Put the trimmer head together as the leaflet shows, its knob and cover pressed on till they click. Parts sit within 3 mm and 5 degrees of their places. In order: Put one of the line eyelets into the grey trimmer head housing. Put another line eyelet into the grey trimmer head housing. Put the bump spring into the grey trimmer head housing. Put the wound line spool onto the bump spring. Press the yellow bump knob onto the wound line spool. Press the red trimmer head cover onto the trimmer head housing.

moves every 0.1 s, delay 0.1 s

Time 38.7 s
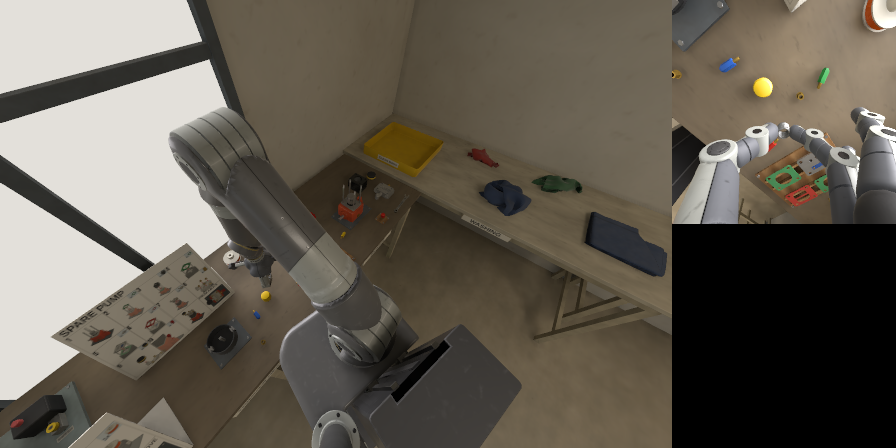C553 R428715341499600506480494598013t500480675i530596676m500516677r470595676e455553315

R465492448
R464494448
R464496448
R465499448
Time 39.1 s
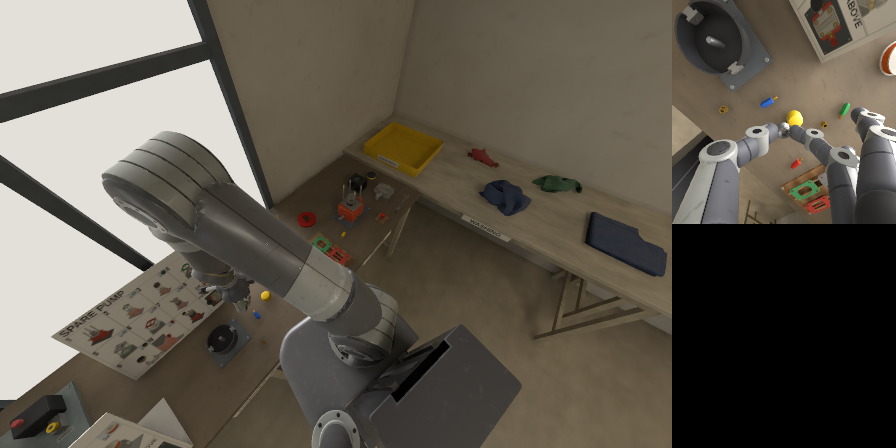C553 R412712318499600506480494598013t500480675i530596676m500516677r470595676e448552297

R468504450
R471509454
R476514463
R482518473
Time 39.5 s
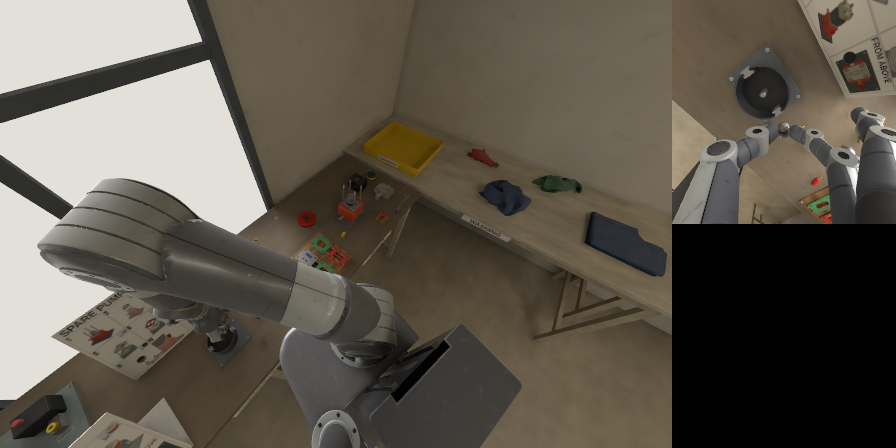C553 R398713296499600506479494598013t500480675i530596676m500516677r470595676e441556281

R490518484
R496515493
R499508498
hold
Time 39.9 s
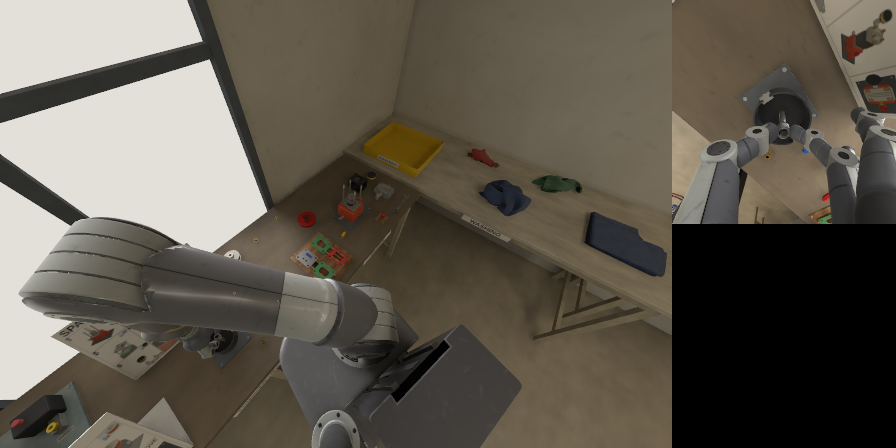C553 R392721288500600506479494598013t500480675i530596676m500516677r470595676e435563275

hold
hold
hold
R500501501500500502500
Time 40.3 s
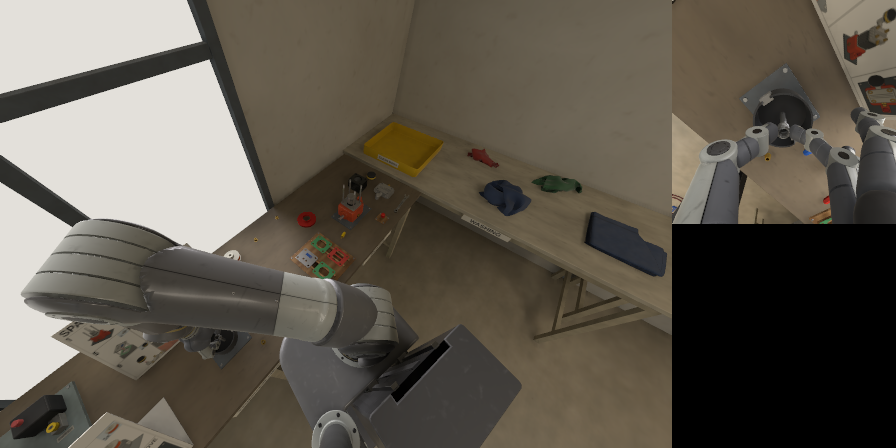C553 R392721287499600505479495598013t500480675i530596676m500516677r470595676e435563276

R500502501499500504500
R500504501499500503500
R500505501
R501505500
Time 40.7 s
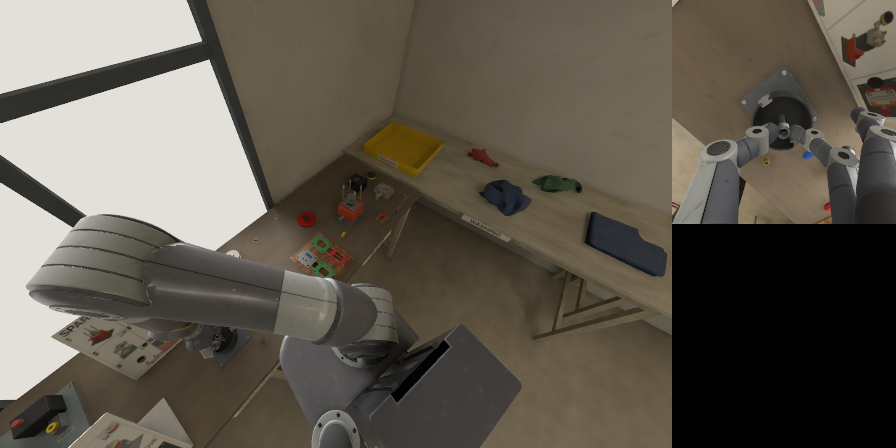C553 R392722288495600505479494598013t500480675i530596676m500516677r470595676e435563277

R500504499
R501505500
R500505500
R500505500
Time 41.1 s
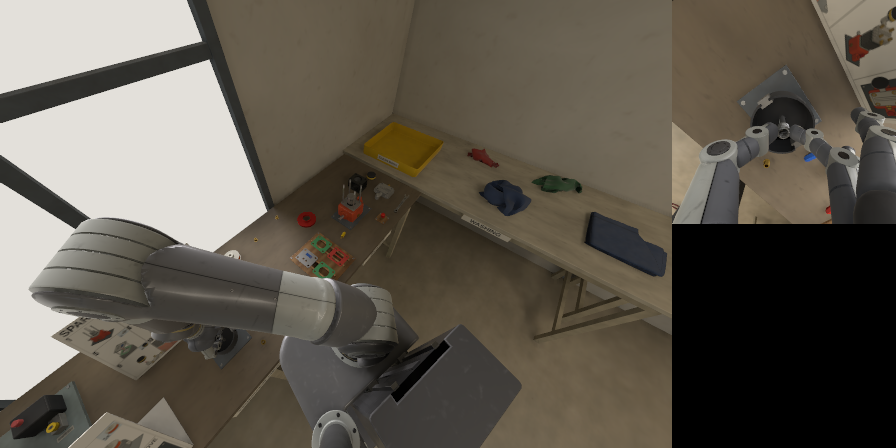C553 R392725288496600505480495598013t500480675i530596676m500516677r470595676e433565277

R500504500
R500504500
R500505500
R500505500
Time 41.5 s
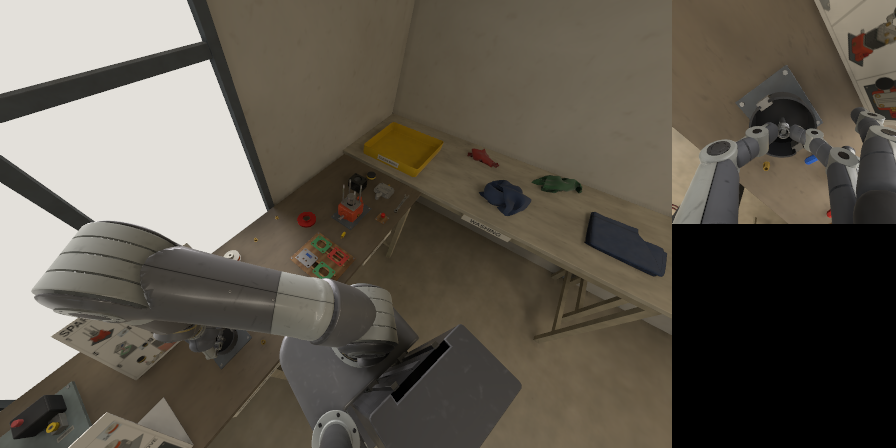C553 R392727288495600505479495598013t500480675i530596676m500516677r470595676e432566277

R500505501
R501504501
R501504500
R500505500
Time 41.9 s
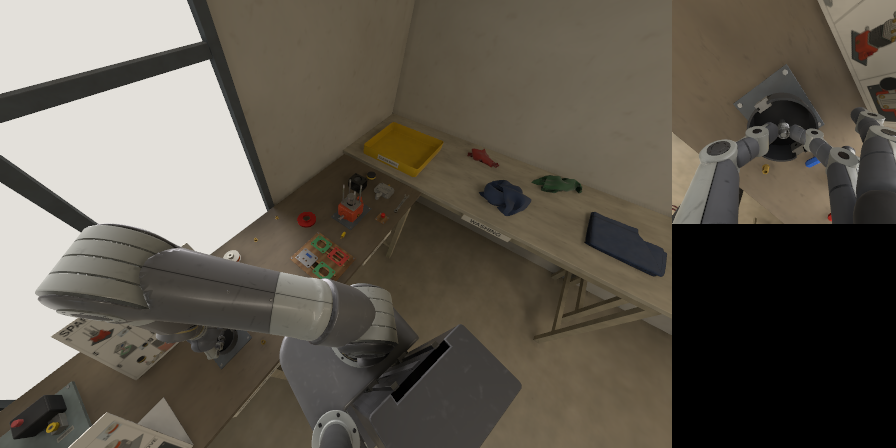C553 R392729288496600505480495598013t500480675i530596676m500516677r470595676e431568278

R500505500
hold
hold
hold
hold
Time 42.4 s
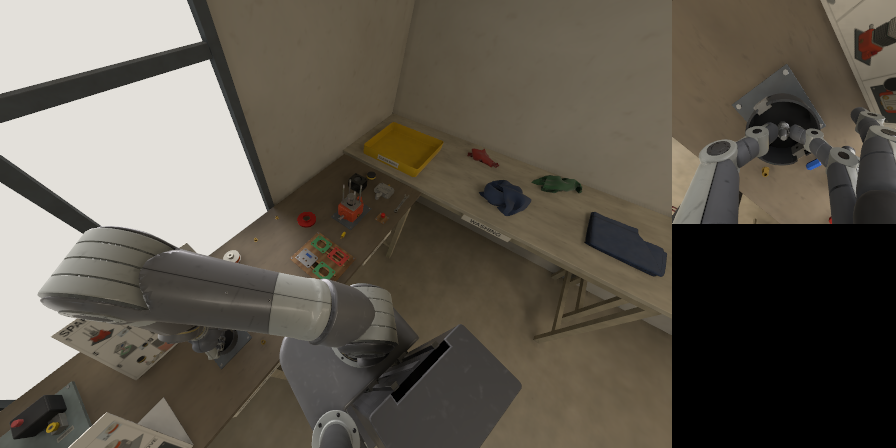C553 R392731288495600505480495598013t500480675i530596676m500516677r470595676e430569278

Rt500506498i500499500m500491497
Rt500502499m500497499
Rt500499500i500501500m500501500
Rt500498500i500501500m500502500
Rt500498500
hold
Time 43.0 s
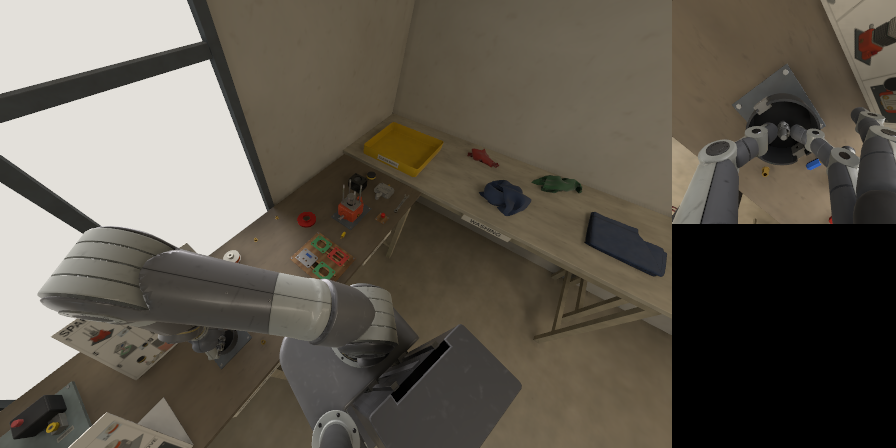C553 R392731288495600505480495598016t500479675i530596676m500519678r470595676e430569278

R500499500t500499500
R500493500m500501500
R500485500i500511494m500502500r500511494
R500479500t500499500i500517490r500517491
